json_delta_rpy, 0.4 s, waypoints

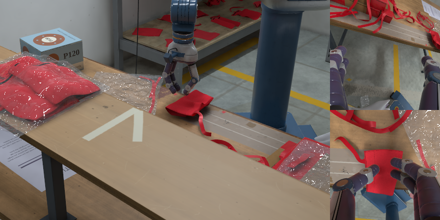R 580 -493 852, 7 -1 -100, -61 -79 -3, 18, tips 0 -18 145, 12 17 147, -12 17 146. L 642 37 911, 43 -70 -57, -66 -68 33, 126, tips 0 75 145, 12 -74 147, -12 -74 147. Camera 2009 -675 1598, -87 8 -49, 9 100 2

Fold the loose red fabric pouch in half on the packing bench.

{"right": {"position": {"x": 5.7, "y": 1.8, "z": -16.7}, "rotation": {"roll": -0.3, "pitch": 5.0, "yaw": -9.5}, "grip": 0.16, "thumb": {"thumb_x": 0.0, "thumb_y": -1.1, "thumb_z": 0.7}, "index": {"index_x": 0.0, "index_y": 1.0, "index_z": 0.2}, "middle": {"middle_x": 0.0, "middle_y": 0.8, "middle_z": 0.2}}, "left": {"position": {"x": 0.1, "y": 0.0, "z": 0.0}, "rotation": {"roll": -0.1, "pitch": 0.0, "yaw": -0.1}}}
